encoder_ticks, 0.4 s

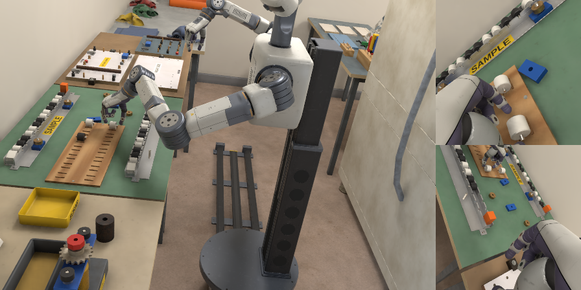R joints 102 107 -80 117 114 -78 -27, 355 -440 225, 0 0 -100, 77 64 0, 25, tips 15 19 124, 15 75 125, 6 43 74, -10 40 66, -21 39 59. L joints 64 14 -70 87 30 -85 65, 625 -8 35, 0 0 -100, -100 -1 0, 27, tips 15 -18 125, 15 -75 126, 6 -43 74, -10 -40 66, -21 -39 59. Torso joints 674. Base. Camera 301 1512 813, -5 -88 -48, -99 -1 12
3212,3270,1141,3383,3349,1157,1735,25,15,19,124,15,75,125,6,43,74,-10,40,66,-21,39,59,2781,2204,1253,3035,2392,1079,2782,27,15,-18,125,15,-75,126,6,-43,74,-10,-40,66,-21,-39,59,674,0,0,2048

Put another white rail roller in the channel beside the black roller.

3212,3270,1140,3383,3349,1157,1735,25,14,20,125,15,75,125,6,44,74,-10,41,66,-21,39,59,2778,2205,1251,3034,2388,1083,2784,17,15,-24,125,15,-67,126,6,-43,74,-10,-40,66,-21,-39,59,674,0,0,2048
